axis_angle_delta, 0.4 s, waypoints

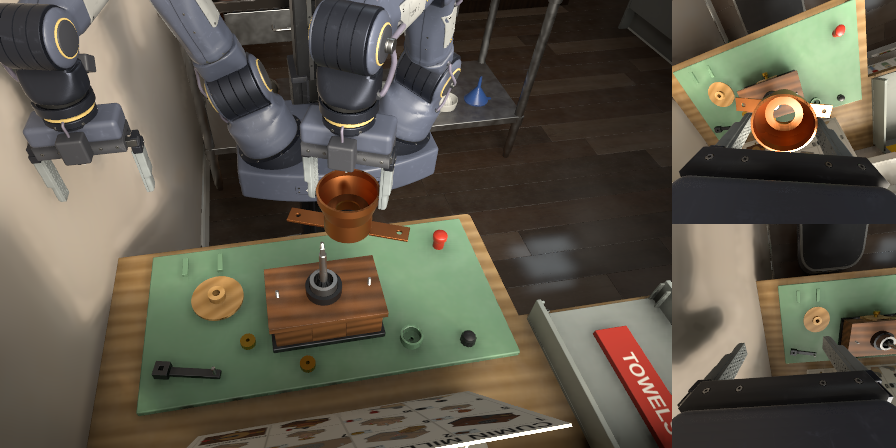R 412 -393 276, 0 0 -100, 0 100 0, 110. L 498 -56 290, 0 1 -100, 40 92 0, 87. Base. Camera 977 -151 758, -67 11 -74, 17 99 0

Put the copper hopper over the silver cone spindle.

right position: 0.0 0.0 0.0
left position: 1.4 -4.0 -0.6; rotation: 0.00 -0.02 1.00 22.7; gripper: 7.8
base: 0.0 0.0 0.0
